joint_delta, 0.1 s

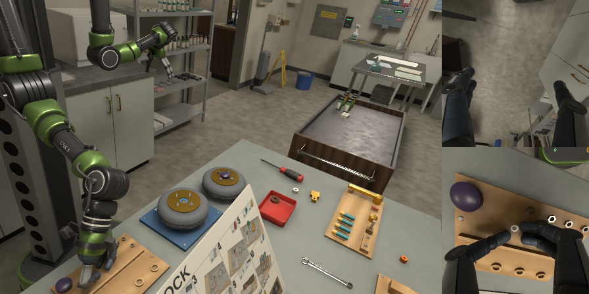R joints 25 9 69 -38 -63 -104, 470 -463 8, 0 2 -100, -6 100 2, 13, tips 0 -15 128, 12 14 131, -12 15 131. L joints 63 -8 118 -43 -111 -86, 166 549 193, 4 13 -99, -98 17 -1, 126, tips 0 75 145, 12 -74 147, -12 -74 147. Torso joints 845. Base. Camera 781 -837 648, -14 85 -50, 97 23 12

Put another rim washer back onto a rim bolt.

R500501495501502501493t500504501i500495500m500495500 L500500501500499500500 B500500500
